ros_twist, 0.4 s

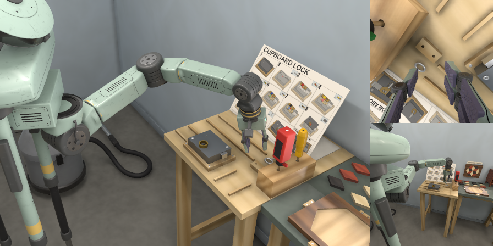R 833 -15 98, 23 9 -97, -90 39 -18, 45. Base. Camera 464 -1026 932, 10 81 -58, 99 -12 0

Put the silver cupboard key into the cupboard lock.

twist: {linear: {x: 0.106, y: 0.031, z: -0.065}, angular: {x: 0.02, y: 0.45, z: -1.39}}
gripper: {position: 0.045}
cmd_vel: {linear: {x: 0.000, y: 0.000}, angular: {z: 0.000}}
